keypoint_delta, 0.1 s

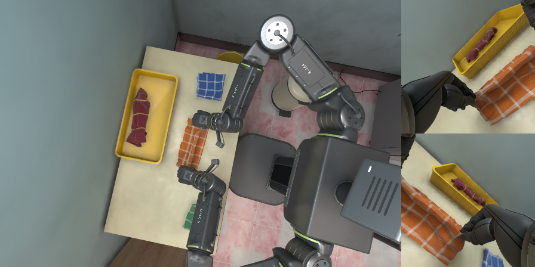R -4 909 107, -1 100 0, -97 -1 26, 0, tips 12 33 105, 18 41 105, 4 42 106, -11 38 102, -23 40 92. L -54 909 -76, -1 100 0, 97 1 -26, 0, tips 13 -37 105, 19 -44 106, 6 -42 105, -10 -38 102, -23 -40 92. Base. Camera 995, 0 100 8, 100 0 0

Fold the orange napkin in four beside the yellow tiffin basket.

R521489494494500503494499503t505533483i498482491m500490495r500500500l500500500 L521488495495501501495500501t504469483i496519491m498509495r500500500l499500500 B500500500
